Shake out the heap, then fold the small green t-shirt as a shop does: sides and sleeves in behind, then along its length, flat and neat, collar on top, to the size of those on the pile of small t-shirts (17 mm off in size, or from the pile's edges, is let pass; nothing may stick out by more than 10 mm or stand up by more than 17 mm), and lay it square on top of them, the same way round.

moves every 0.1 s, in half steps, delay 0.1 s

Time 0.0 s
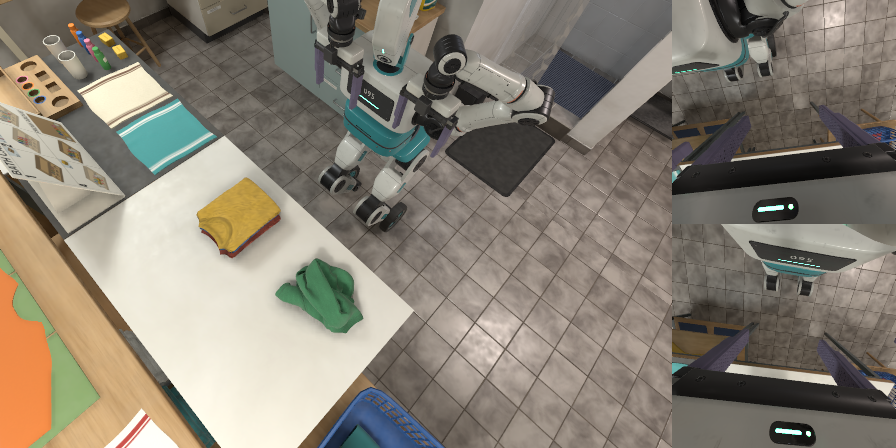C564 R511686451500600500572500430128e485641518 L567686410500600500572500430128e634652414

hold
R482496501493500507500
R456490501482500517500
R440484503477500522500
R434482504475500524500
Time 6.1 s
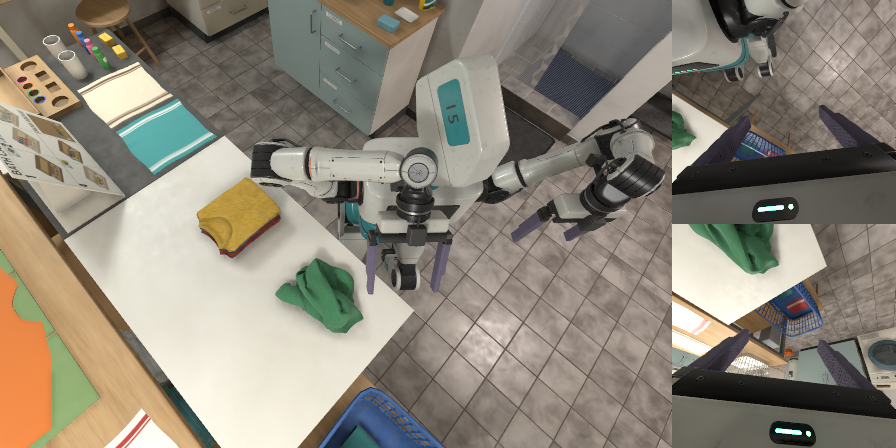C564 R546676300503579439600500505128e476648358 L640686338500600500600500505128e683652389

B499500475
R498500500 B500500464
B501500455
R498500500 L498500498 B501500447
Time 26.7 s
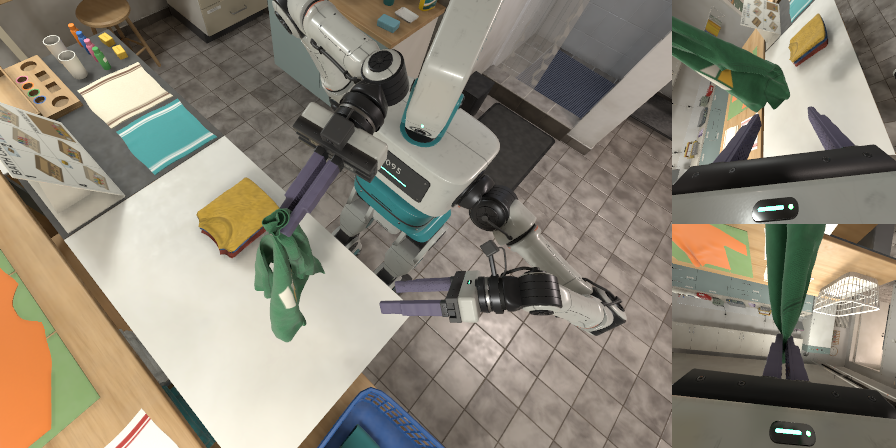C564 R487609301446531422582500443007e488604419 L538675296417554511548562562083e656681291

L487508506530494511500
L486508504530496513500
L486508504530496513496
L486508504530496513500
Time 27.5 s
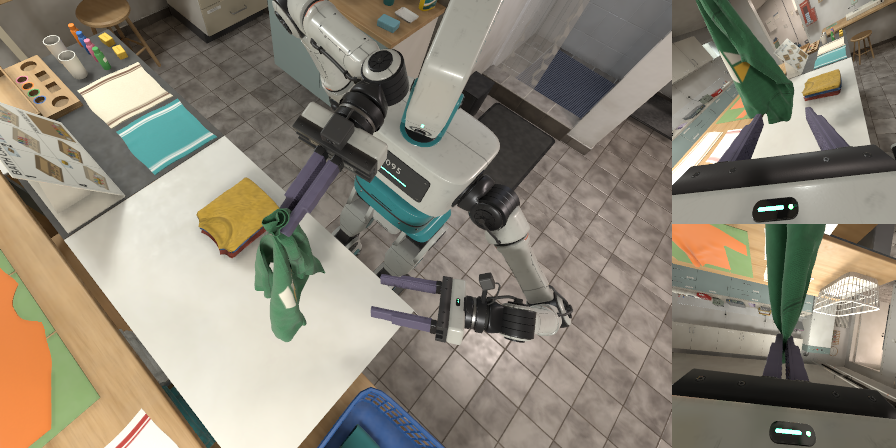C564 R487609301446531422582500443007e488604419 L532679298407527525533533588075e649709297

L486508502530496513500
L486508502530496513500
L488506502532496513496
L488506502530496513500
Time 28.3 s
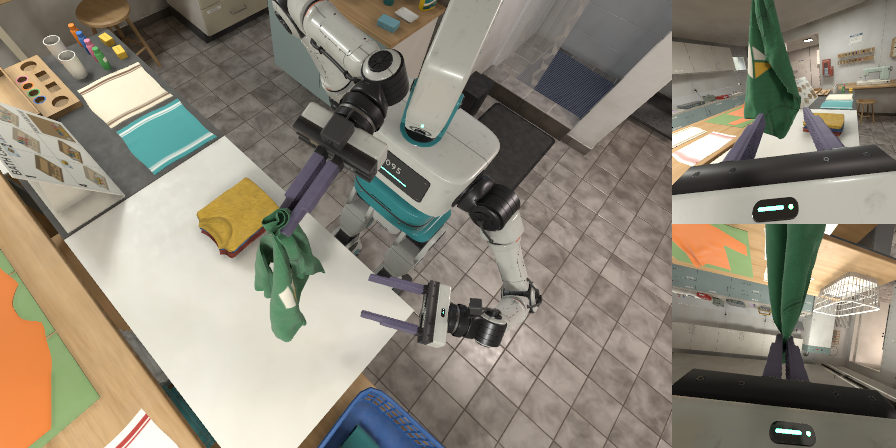C564 R487609301446531422582500443007e488604419 L527682298403500525525500597071e645728311

hold
L488466500500504498497
L474434500500508498494
L467424499500508498500
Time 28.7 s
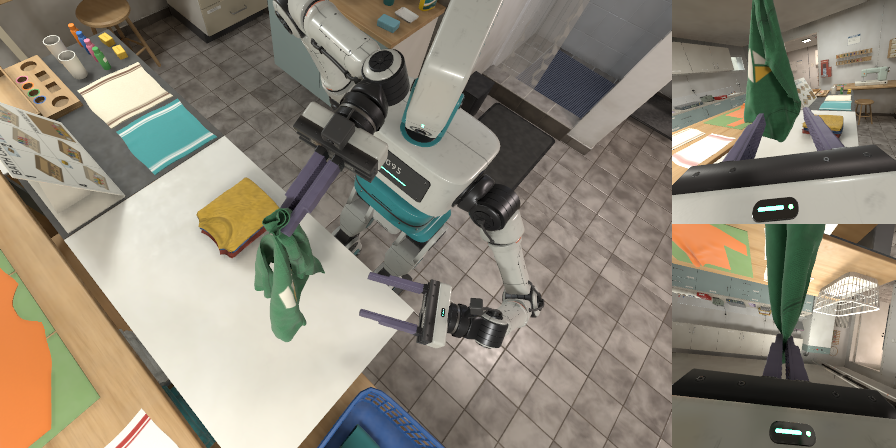C564 R487609301446531422582500443007e488604419 L525676298404500527527500596071e644726307

L469424499500508498492
L471422498500508498500
R500500500500498500500 L471422498500508500497
L469424499500508500500
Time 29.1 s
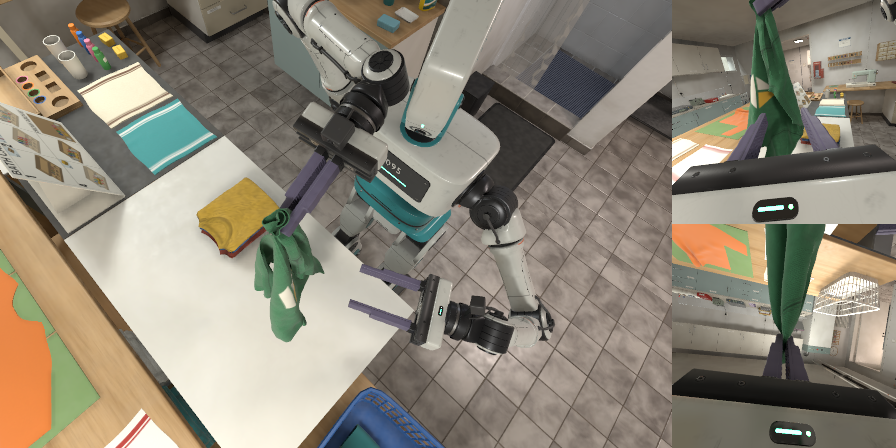C564 R487609301446531422582500443007e488604419 L519660298406503533533500594060e636711290

L467424499500508500500
L470422501500508500500
L473428498500508500500
L484456499
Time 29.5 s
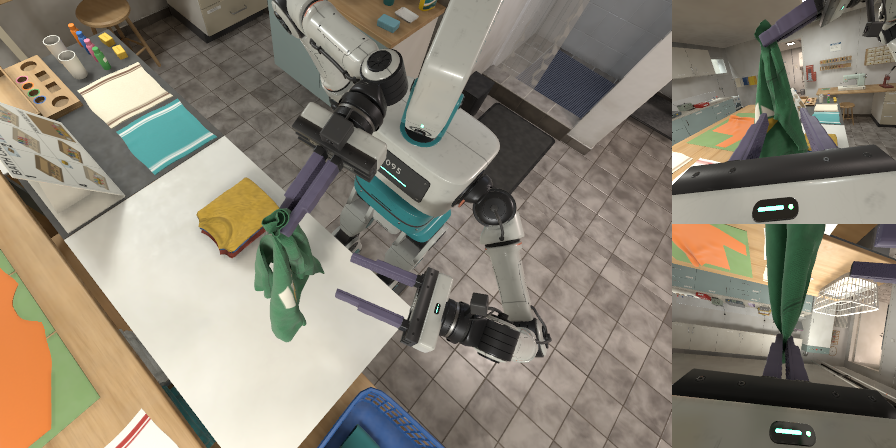C564 R487609301447531421583500444007e488604419 L512643298408503540540500592060e623700279

L494486501500502500497
hold
hold
hold
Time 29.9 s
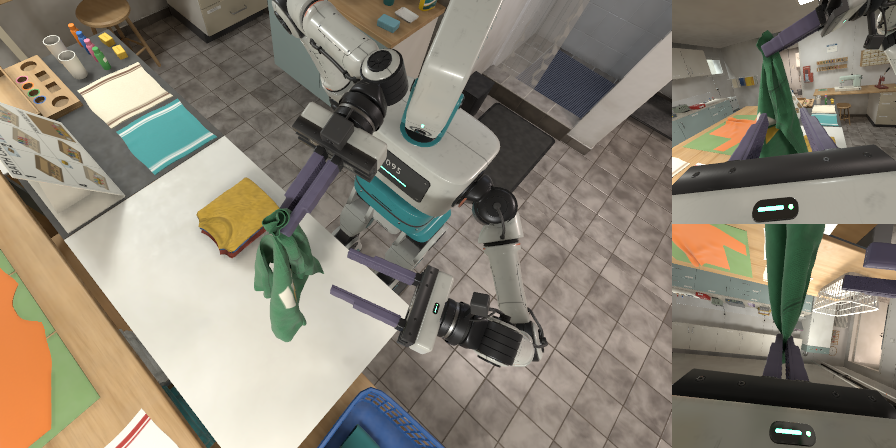C564 R487609301447531421583500444007e488604419 L510639298409504542542499591060e617696277

hold
hold
hold
hold
R500498498500490500500 L496494499500506500500
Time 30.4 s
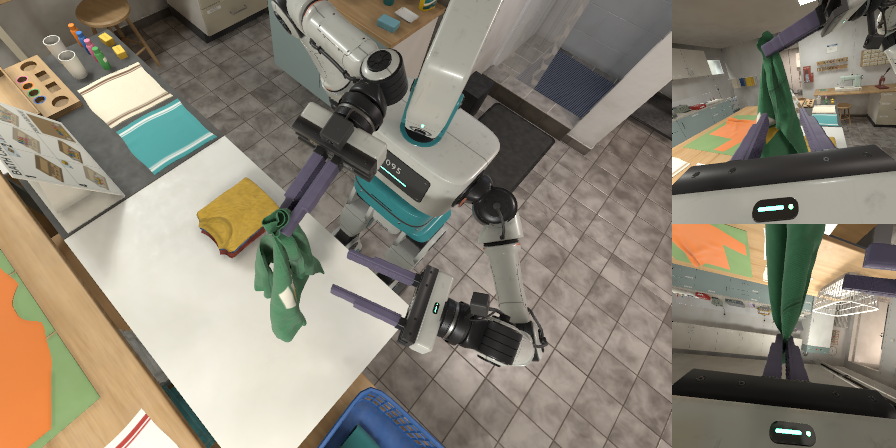C564 R487609301447531421583500444007e488604419 L510639298409504541541499591057e617696277

R502498498500480500500 L491490497500514500495
R500500500500478500500 L488488498500516500500
R500500500500478500500 L488488500500516500492
R504500499500476500500 L492488499500516500500
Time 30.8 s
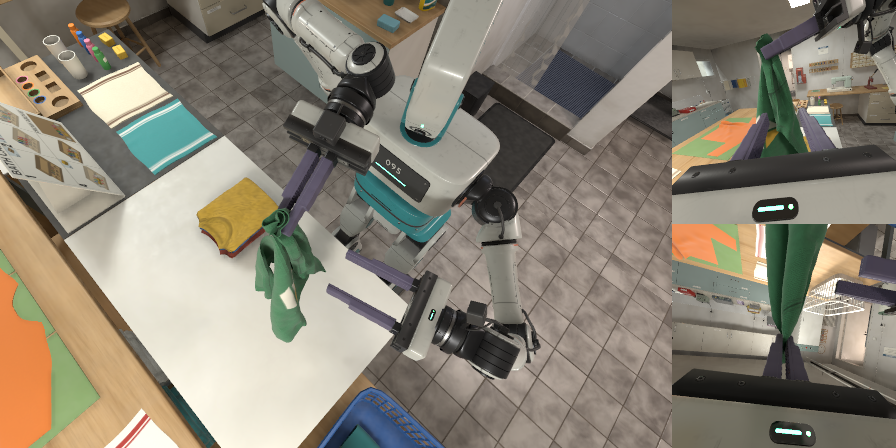C564 R487609301456531416589500454007e482606422 L509638297413504549549499587054e611695276

R502500500500476500500 L490490500500516500500
R502500498500478500500 L488490500500516500500
R502500498500478500500 L490488500500516500495
R504500499500476500500 L491488497500516500500
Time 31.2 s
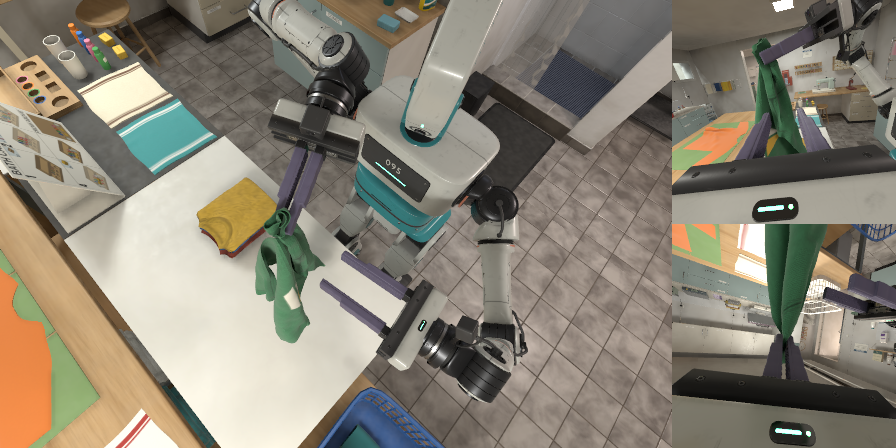C564 R487609301471531409595500470007e474611425 L506635297420504560560499580049e602693275

R502500502500476500500 L491490497500516500497
R500500502500476500500 L490490498500516500500
R502498500498478500500 L492488499500516500500
hold
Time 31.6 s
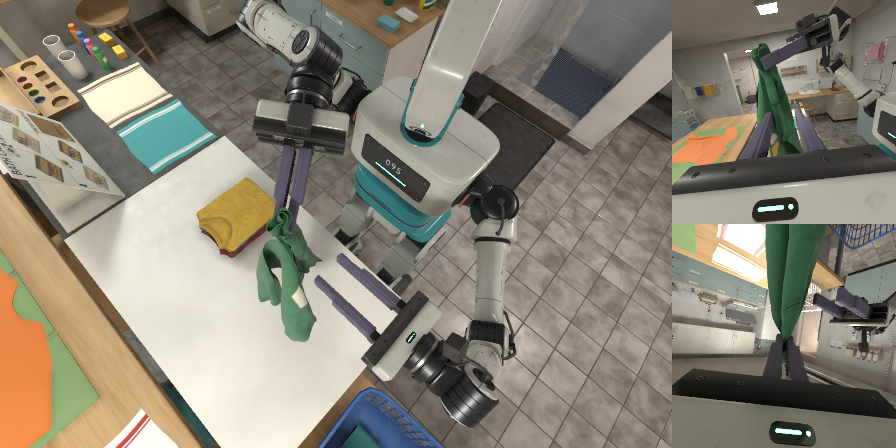C564 R488609301488531406599500487007e466617427 L505633297428503569569499572041e594688275

R502500500500496500500 L498498500500502500500
L502500500
hold
hold
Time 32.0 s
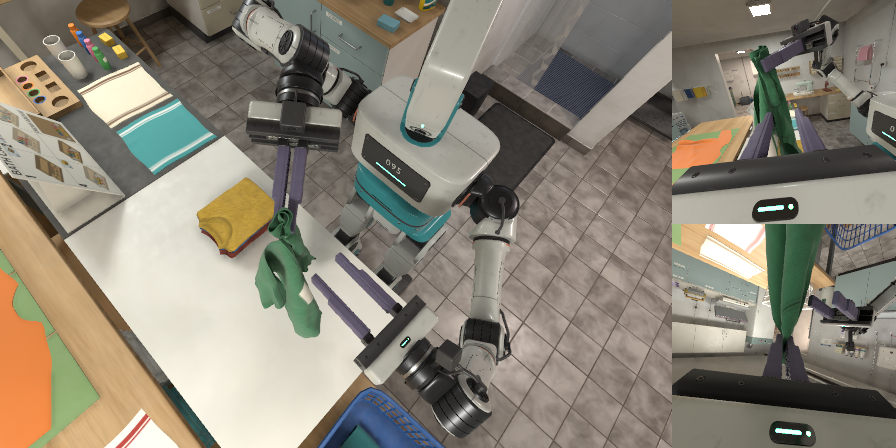C564 R489609301493531405600500493007e464619427 L504632297431503572572500569041e591686275

hold
hold
hold
hold
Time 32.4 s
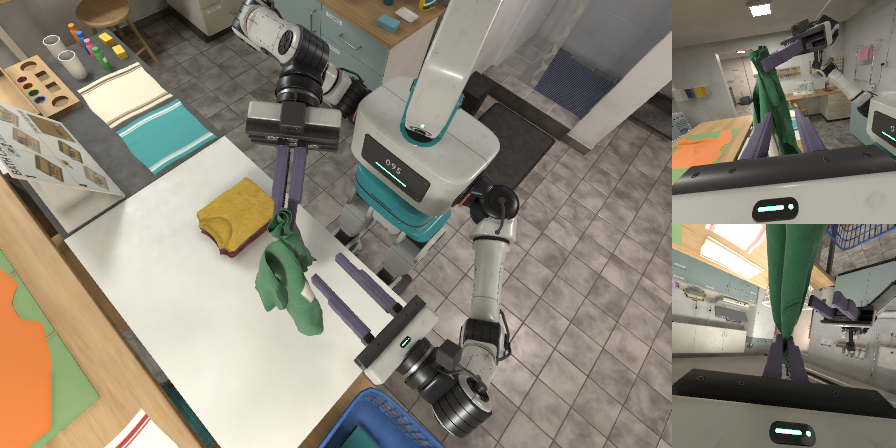C564 R488609301493531405600500493007e464619427 L504632297431503572572500569041e591687275

L474502504500500500492
L453506509
L454504517
L467502521
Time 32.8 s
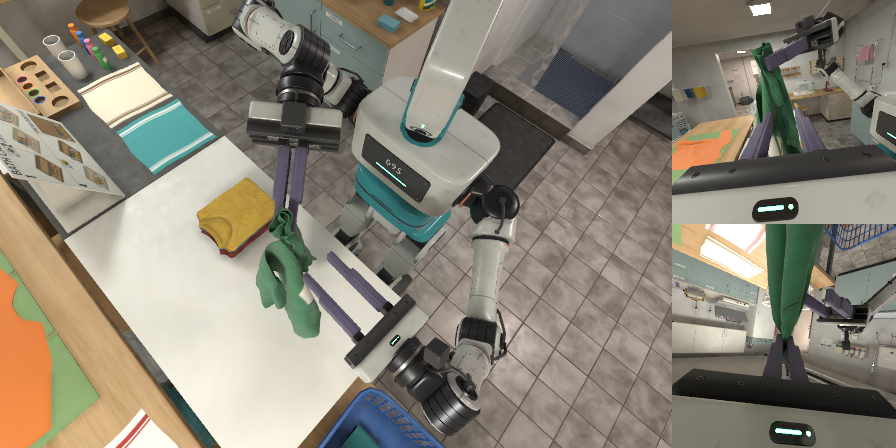C564 R488609301493531405600500493007e464619427 L499632298431503572572500569041e588686276

L473500524
L475500524
L484500515
hold
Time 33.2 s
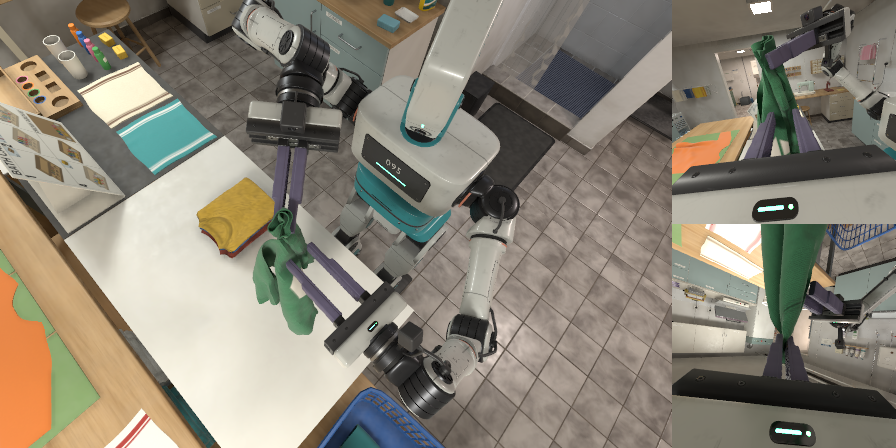C564 R488609301493531405600500493007e464619427 L492633303431504572572500569033e584686277

hold
hold
L500500500
hold
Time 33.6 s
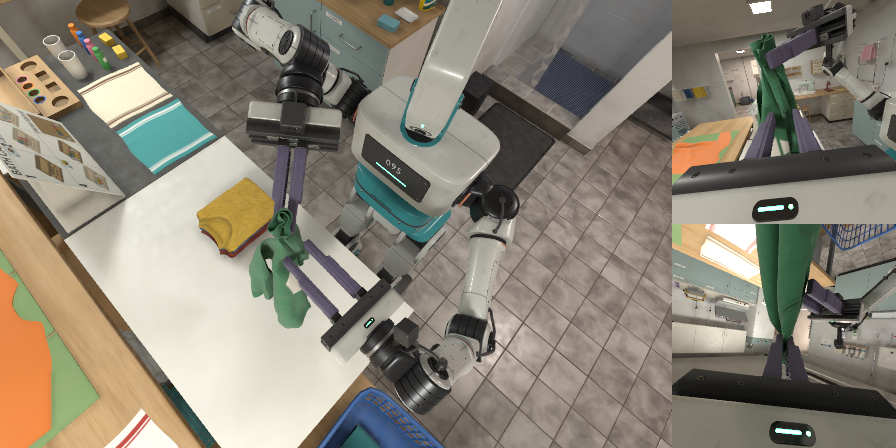C564 R488609301493531405600500493007e464619427 L492633303431503572572500569033e583686277

hold
hold
hold
hold
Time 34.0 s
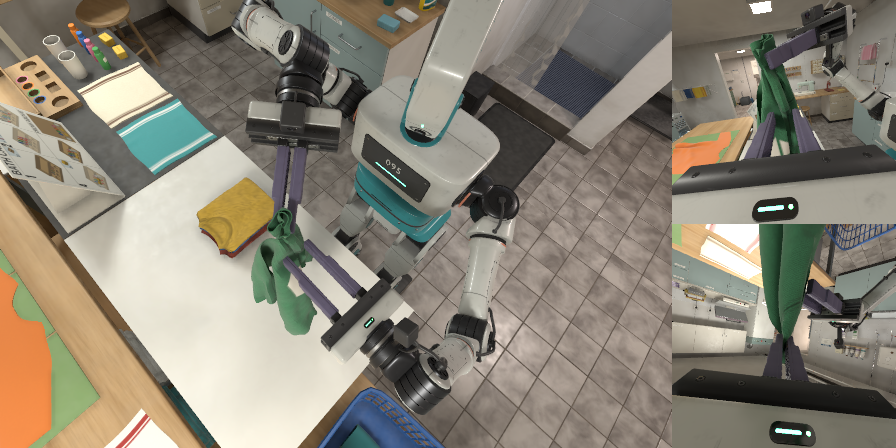C564 R488609301493531405600500493007e464619427 L492633303431503572572500569033e583686277

hold
hold
hold
hold
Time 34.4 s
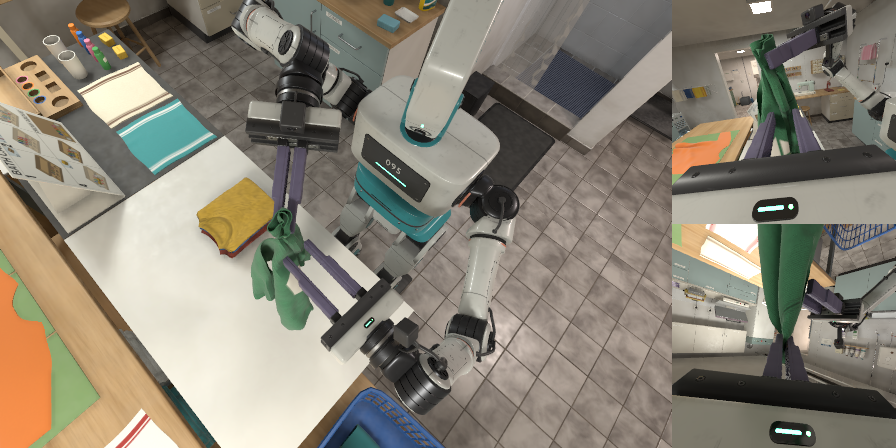C564 R488609301493531405600500493007e464619427 L492633303431503572572500569033e583686277

hold
hold
hold
hold
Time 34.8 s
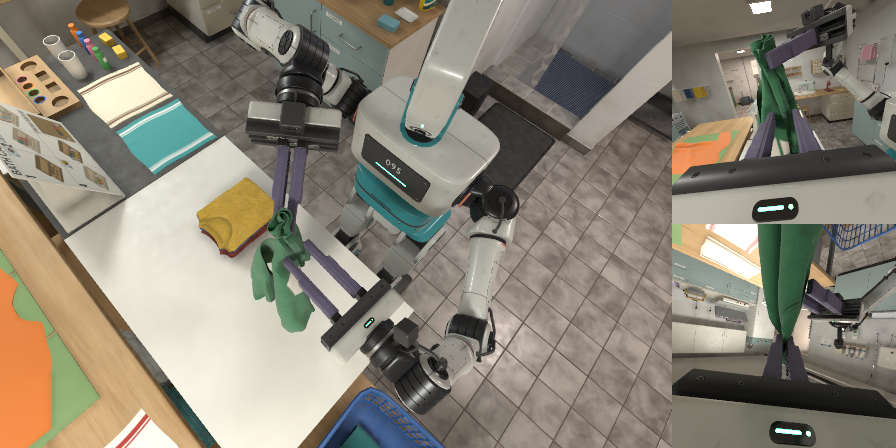C564 R488609301493531405600500493007e464619427 L492633303431503572572500569033e583686277

hold
hold
hold
hold
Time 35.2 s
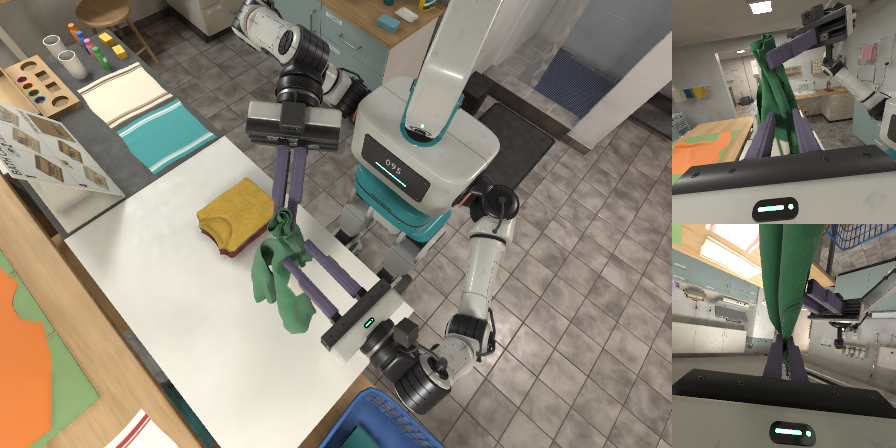C564 R488609301493531405600500493007e464619427 L492633303431503572572500569033e583686277

hold
hold
hold
hold
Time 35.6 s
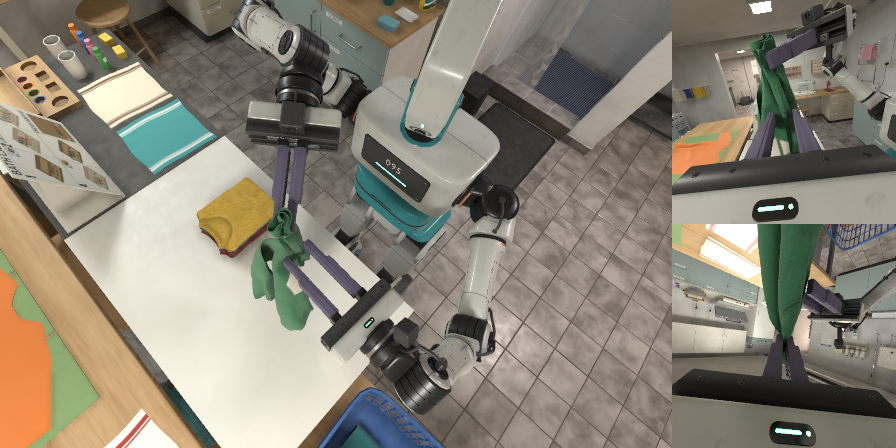C564 R488609301493531405600500493007e464619427 L492633303431503572572500569033e583686277

hold
hold
hold
hold
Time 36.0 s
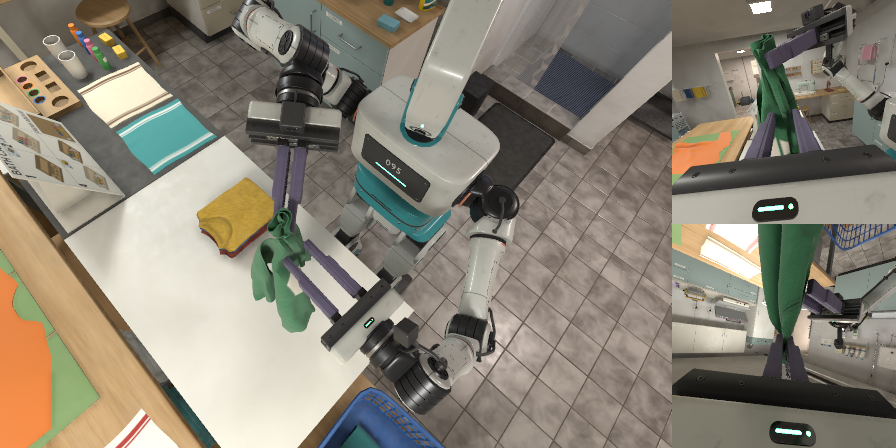C564 R488609301493531405600500493007e464619427 L492633303431503572572500569033e583686277

hold
hold
L499500504500500500490
L498502510500500500490
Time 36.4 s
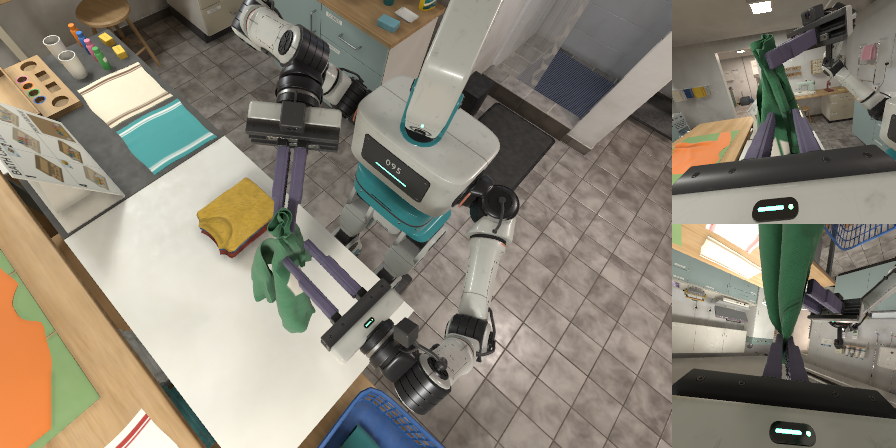C564 R488609301493531405600500493007e464619427 L492633303431503572572500569033e583686277

L496502513500500500490
L498502510500500500490
L499500506500500500493
hold
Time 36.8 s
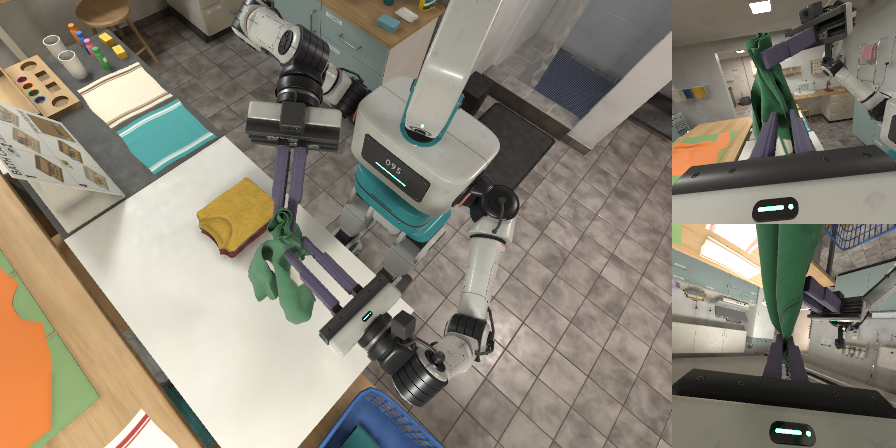C564 R488609301493531405600500493007e464619427 L491633306431503572572500569023e583687277

hold
L500500500500500500490
hold
L500500500500500500490
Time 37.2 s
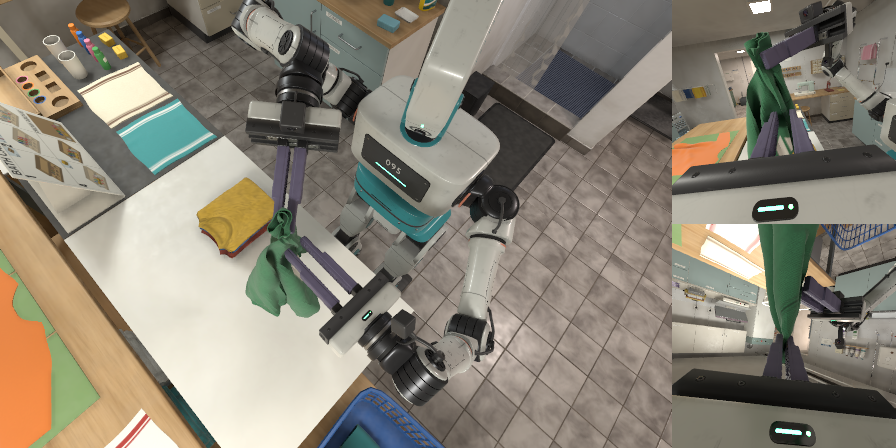C564 R488609301493531405600500493007e464619427 L491633306431503572572500569013e583687277

L500500500500500500496
hold
hold
L500500500500500500495
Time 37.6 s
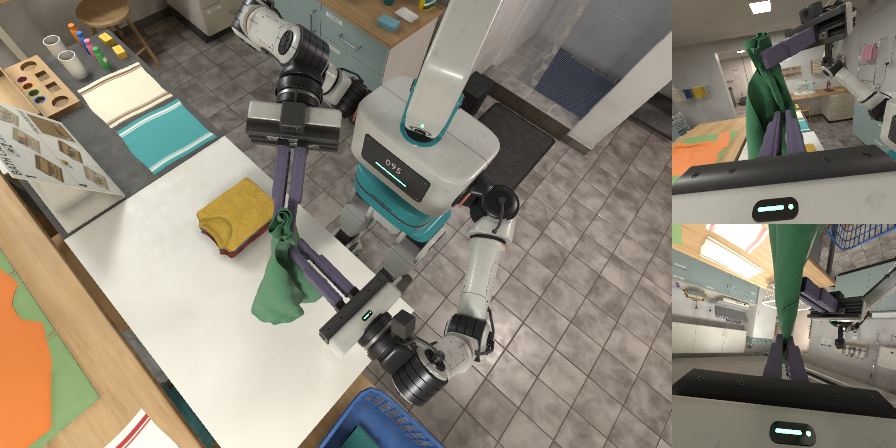C564 R488609301493531405600500493007e464619427 L491633306431503572572500569008e583687277

hold
hold
hold
hold
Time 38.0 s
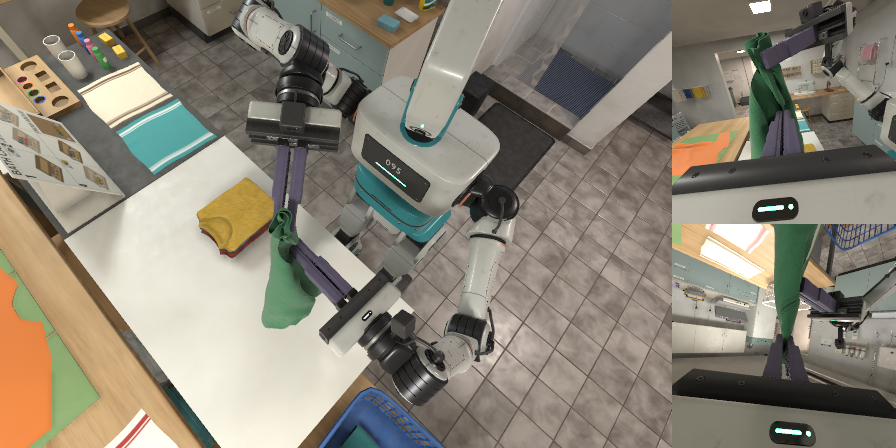C564 R488609301493531405600500493007e464619427 L491633306431503572572500569002e583687277

hold
hold
hold
hold
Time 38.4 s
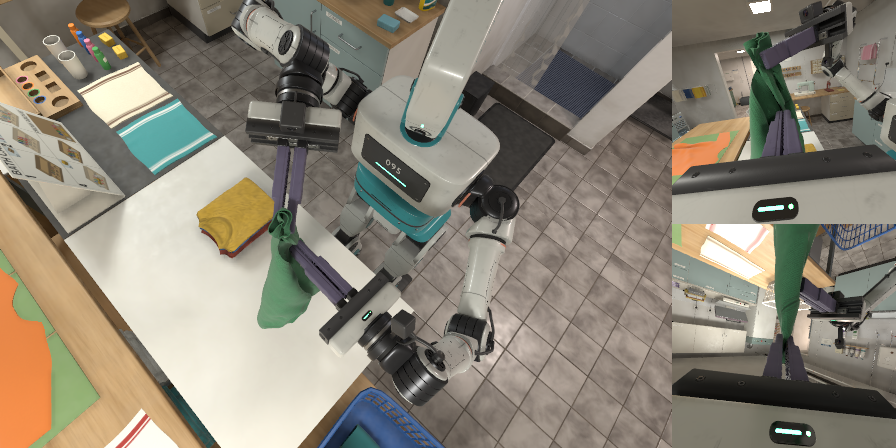C564 R488609301493531405600500493007e464619427 L491633306431503572572500569002e583687277

hold
hold
hold
hold
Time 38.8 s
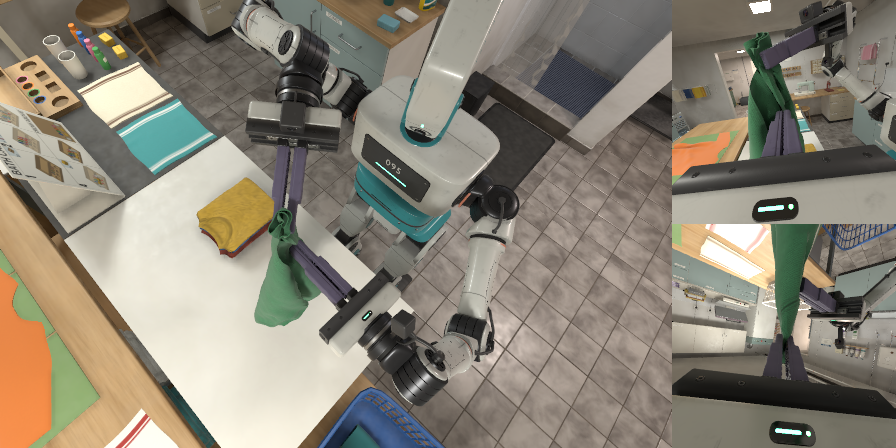C564 R488609301493531405600500493007e464619427 L491633306431503572572500569002e583687277

hold
hold
hold
hold
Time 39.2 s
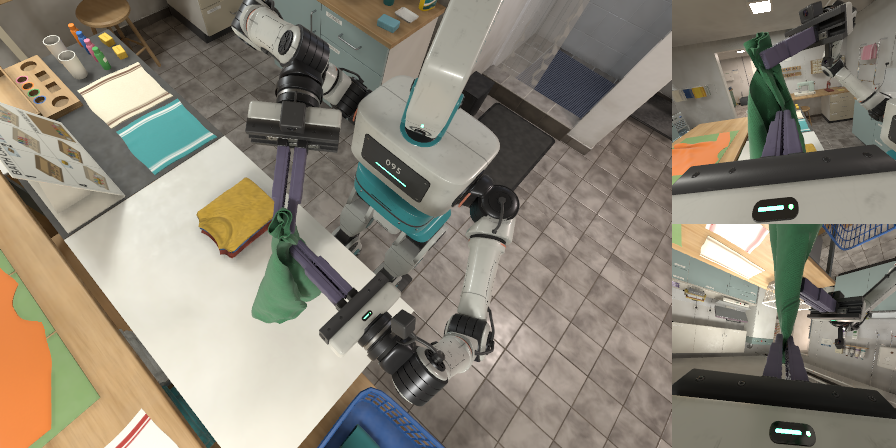C564 R488609301493531405600500493007e464619427 L491633306431503572572500569002e583687277

hold
hold
hold
hold
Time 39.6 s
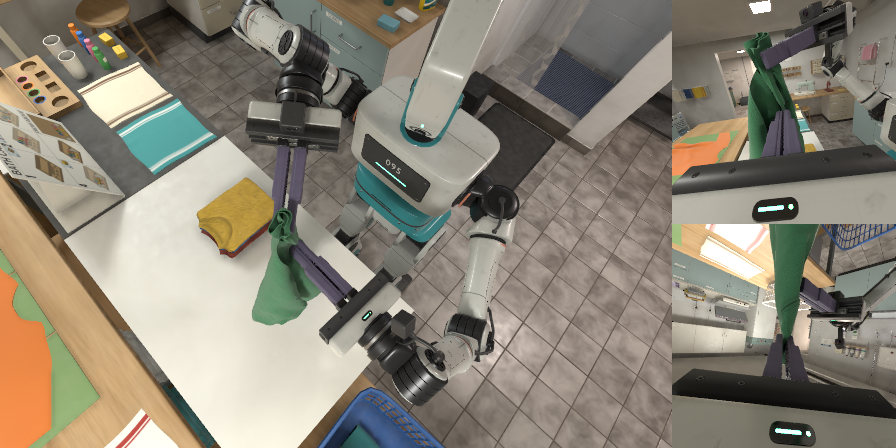C564 R488609301493531405600500493007e464619427 L491633306431503572572500569002e583687277

hold
hold
hold
hold
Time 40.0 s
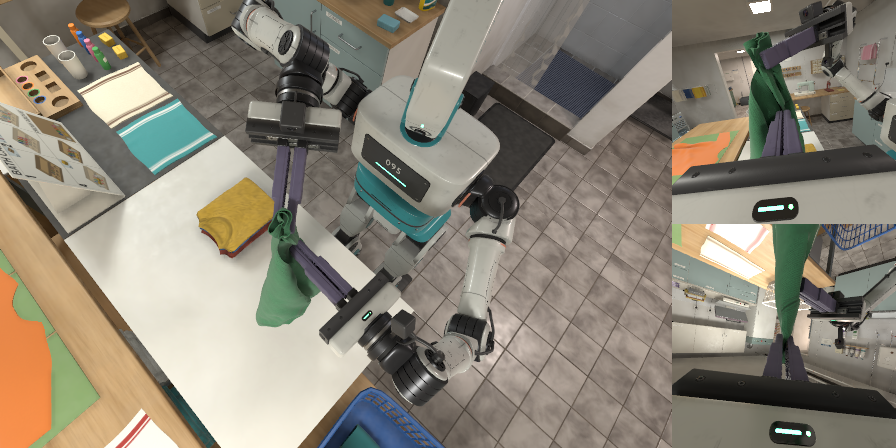C564 R488609301493531405600500493007e464619427 L491633306431503572572500569002e583687277

hold
hold
hold
hold
R500500500500500500511
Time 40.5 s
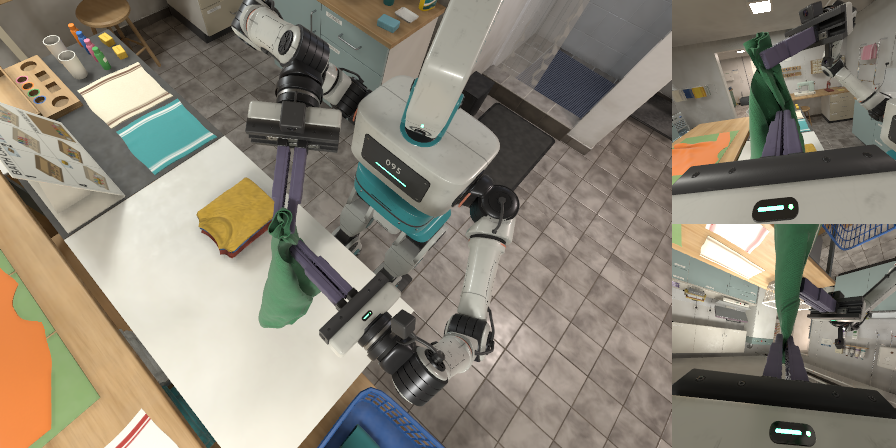C564 R488609301493531405600500493007e464619427 L491633306431503572572500569002e583687277

hold
hold
hold
R500500500500500500517
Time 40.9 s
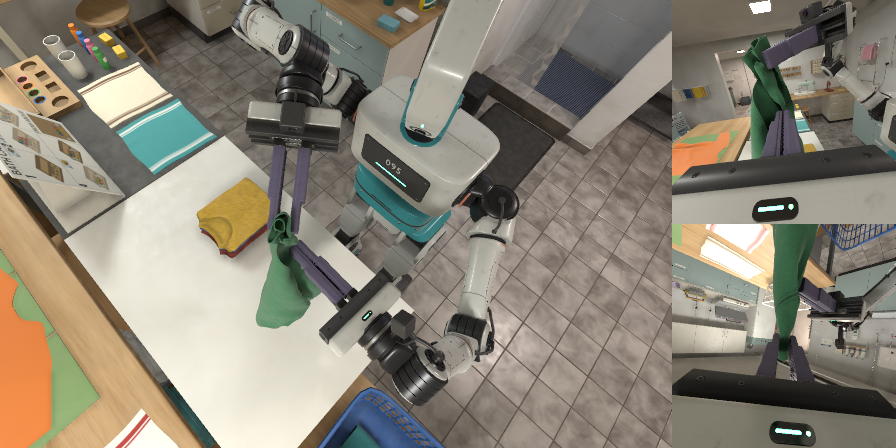C564 R488609301493531405600500493018e464619427 L491633306431503572572500569002e583687277

hold
hold
hold
R500500500500500500517
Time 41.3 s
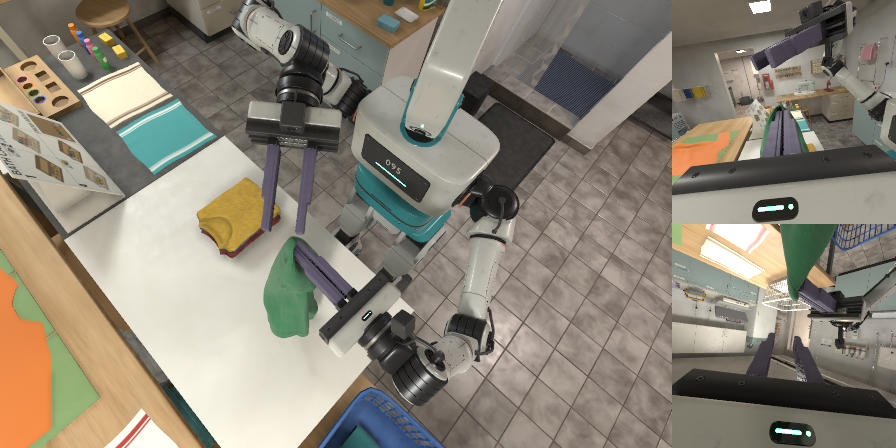C564 R488609301493531405600500493035e464619427 L491633306431504572572500569002e583687277

hold
hold
hold
R500498510500502500500
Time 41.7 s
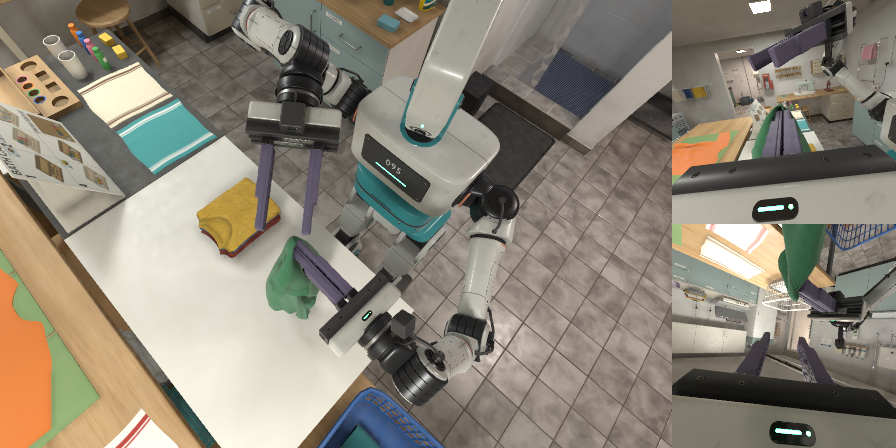C564 R488609301493531405600500493052e464619427 L491633306431504572572500569002e583687277

R499496531500506500500
R499494547500508500504e506490540
R500492553500508500500
R500492551500508500506
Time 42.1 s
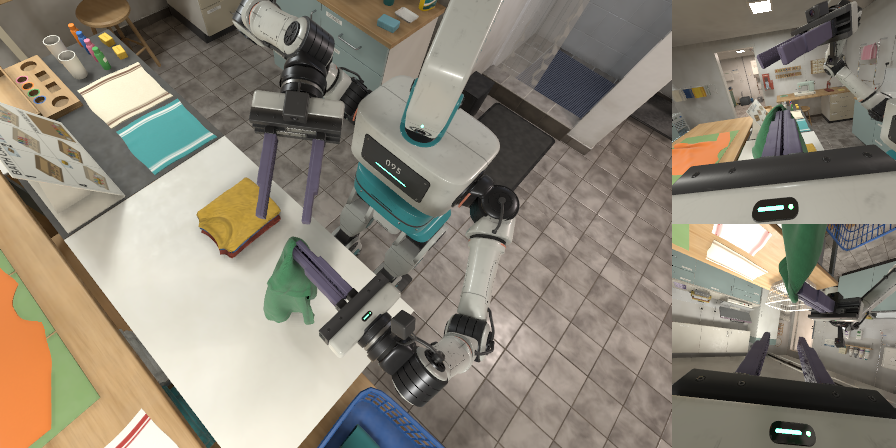C564 R488608307490530405599500489052e465618432 L491633306431503572572500569002e583687277

R498492549500510500500
R498494541502508500500
hold
R501500504
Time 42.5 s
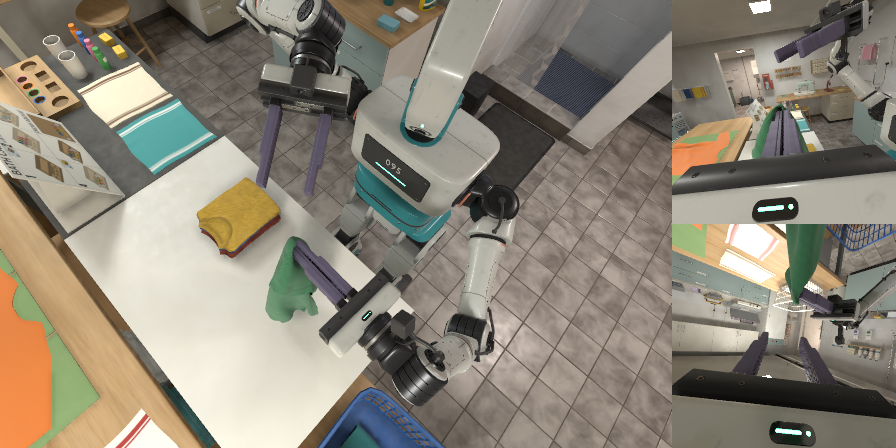C564 R488607317483530406598500483058e466618440 L491633306431504572572500569002e583687277

hold
hold
R497504507500504500500 L499500494499486494500
R494510513500508500500 L498500486498472490500
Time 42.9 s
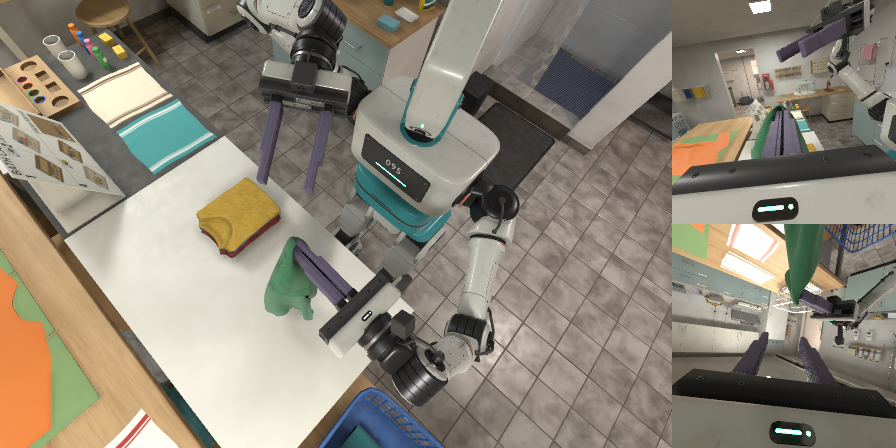C564 R488607318483531406598500483058e466618440 L491633306431504572572500569002e583687277

R494510515500508500500 L500500486498468488500
R494512513500508500500 L500502484498468486500
R492512513500508500500 L500502484500468486500
R494510515500508500500 L500504484500468486500
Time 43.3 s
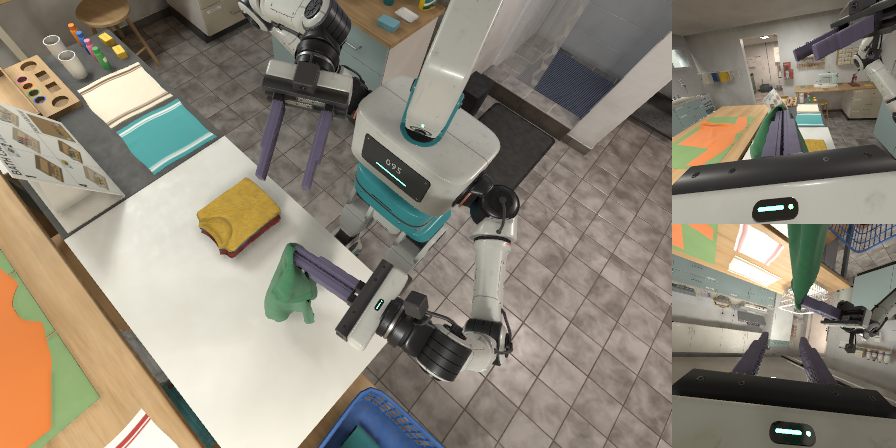C564 R487609321478531407597500477058e466617443 L491633302417512555554495584002e592684275

R494510515500508500500 L501502484498468486500
R494512515500508500500 L501502484498468486500
R492512515500508500500 L501502484498468486500
R494512515500508500500 L503502481500468486500
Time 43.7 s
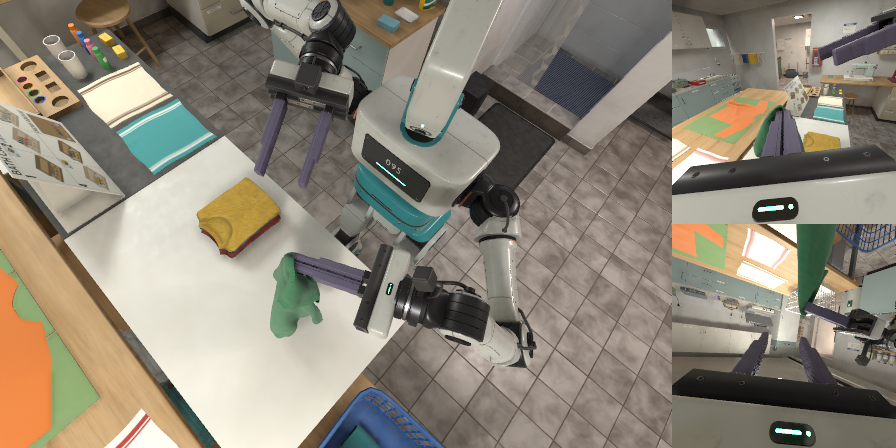C564 R485611324472530409596500471058e467617445 L491634299408522533531491595002e600678273

R494512513500508500500e496504501 L505502481500466486500
R494512513502508500500e493506497 L505502483498466486500
R492512515502508500500e496502501 L503502483498468486500
R494510515500508500500 L505502483500468486500
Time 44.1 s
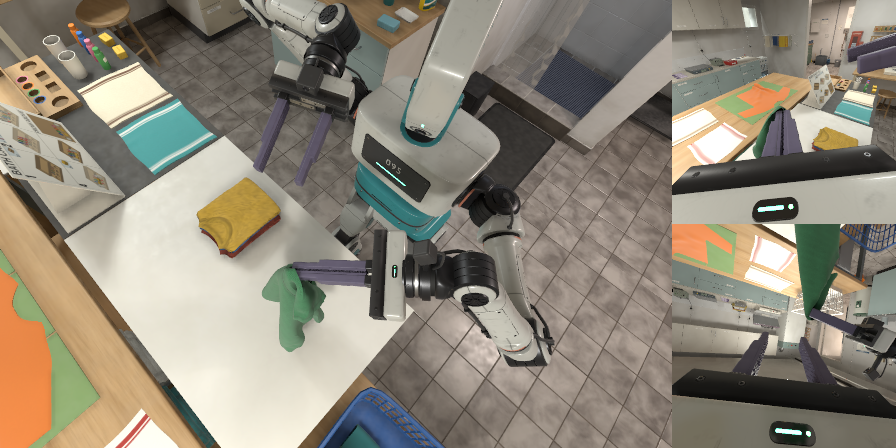C564 R484614327467531411594500465058e466618446 L491635295406532508506490599002e603669273

R494510515500508500500 L505502483500468486500
R494512515500508498500e496506501 L507502483500468488500
R496520515498506486500e484518499 L506500489505472491500
R498526514494504473500e479524505 L507500493510474496500
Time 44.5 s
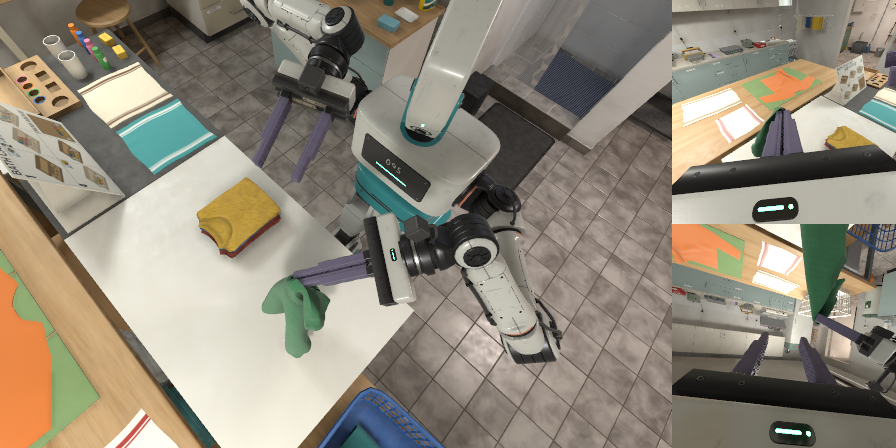C564 R483616331462531413591499459058e466618447 L493635291410541486480491598002e600660274

R498530514493504467500 L505500495512476500500
R499528516493504467500 L507502495514478500500
R499528516493504467500 L507502495514478500500
R500528514493504467500 L505502495512478498500
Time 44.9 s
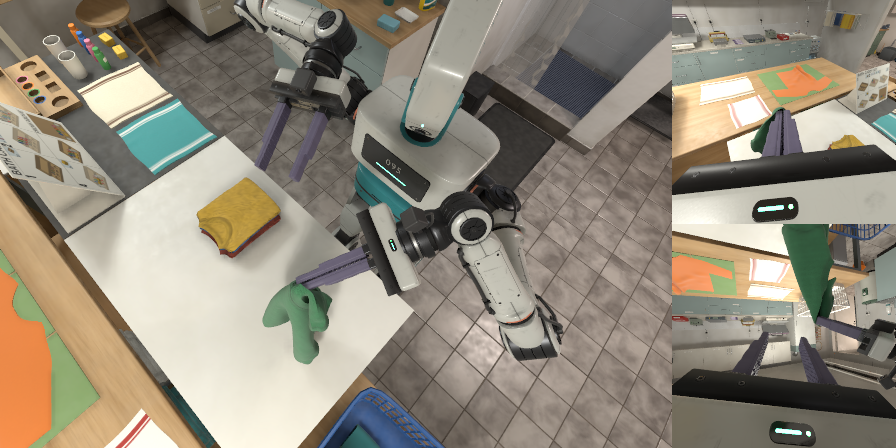C564 R482622334466534412587477457058e461624449 L494635290414544473463483591002e598655275

R500528514493504467500 L505500495512476498500
R500528516493504467500 L507502495514476500500
R499528516493504467500 L509502495514478500500
R498528514493504469500 L509502495514478500500
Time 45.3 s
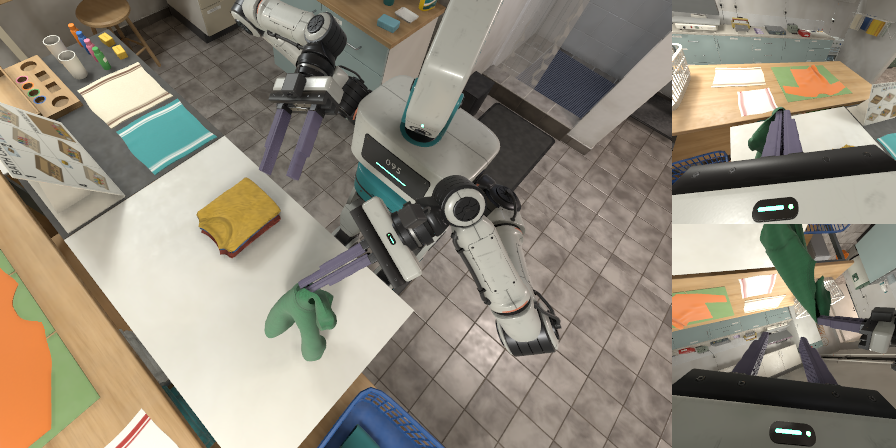C564 R482629337472537411577453456058e458630454 L496636288420548463447474581002e594651277

R498528514493504469500 L508500497514476500500
R500528516493504467500 L508502497512476500500
R500526516493502467500 L508502497512478498500
R498526514493502467500e497532531 L507502495514478498500e490474512
